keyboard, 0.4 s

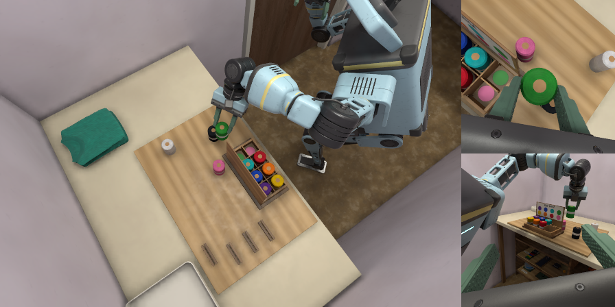R 317 808 874, -26 -3 -96, -92 -28 26, 110. L -13 858 403, -25 84 -48, -89 0 46, 44. Base. Camera 1051, 1 94 33, 100 -1 0

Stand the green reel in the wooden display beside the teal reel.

L> d55 f15 s37 q11 x10
